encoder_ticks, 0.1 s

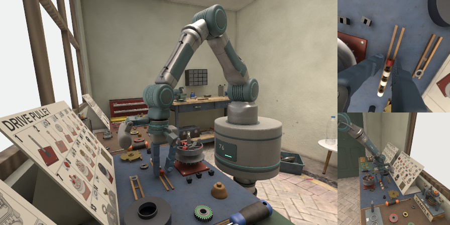R joints -14 42 98 -3 37 112, 602 135 22, 6 -1 -100, 99 -11 6, 25. Torso joints 181. Base. Camera 789 606 300, -44 -88 -16, -89 46 -5
1889,2522,3166,2019,2467,3324,25,181,0,0,2048

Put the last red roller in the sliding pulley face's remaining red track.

1889,2526,3168,2020,2460,3324,25,181,0,0,2048
